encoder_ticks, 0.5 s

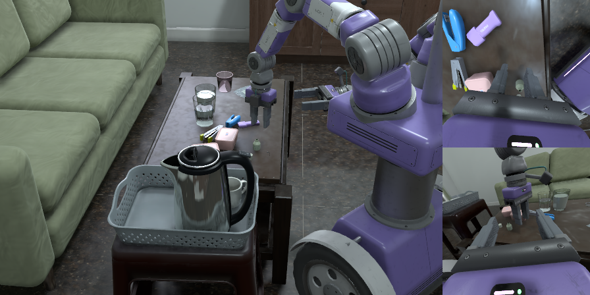R joints 58 93 30 97 60 41 -4, 440 -29 140, 48 88 0, 88 -48 0, 80. L joints -20 82 -29 76 20 30 107, 515 86 66, 0 0 -100, -94 -34 0, 36. Torso joints 13. Camera -635 1129 922, 68 -51 -53, -61 -79 -2
2703,3107,2388,3156,2732,2517,2004,80,1817,2984,1714,2915,2272,2388,3262,36,13

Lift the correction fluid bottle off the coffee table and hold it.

2703,3107,2388,3156,2732,2517,2005,80,1861,2933,1735,3037,2268,2295,3196,36,14
